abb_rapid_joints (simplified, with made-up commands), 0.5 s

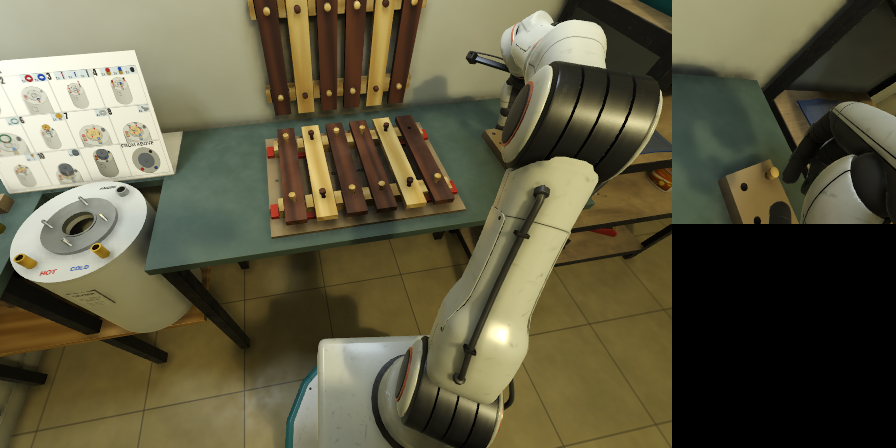R joints 23 30 78 -44 48 26, 715 -354 81, -7 -12 -99, 69 -72 4, 11, tips 24 44 155, 25 90 156, 9 61 105, -14 57 93, -30 56 84. Torso joints 367. Camera 14 153 604, 58 -2 -82, -3 -100 0
MoveAbsJ [23.2,29.8,77.9,-43.9,48.2,26.1], v10, fine, tool0;
g_MoveTo 10.8;
Set_thumb [24.1,43.7,154.8];
Set_index [24.7,90.4,156.1];
Set_middle [8.7,61.3,104.8];
Set_ring [-14.4,57.3,93.5];
Set_little [-30.4,55.9,83.9];
Set_torso [367.2];

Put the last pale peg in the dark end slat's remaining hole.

MoveAbsJ [25.4,39.8,69.9,-43.6,43.8,27.4], v200, fine, tool0;
g_MoveTo 10.3;
Set_index [24.6,89.1,156.0];
Set_middle [8.3,61.9,104.9];
Set_ring [-14.5,57.1,93.6];
Set_little [-30.1,56.0,83.5];
